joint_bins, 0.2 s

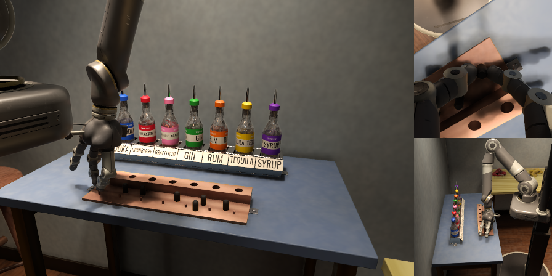R joints 21 45 31 143 -79 17 2, 320 90 51, -13 12 -98, 31 95 8, 10, tips 0 -19 175, 30 107 170, 0 14 177, -30 109 170. Torso joints 875. Camera -139 -516 406, 82 48 -31, 51 -86 1

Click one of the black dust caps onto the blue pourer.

128 128 128 128 128 128 128 0 128 128 128 128 124 130 128 128 128 128 125 130 128
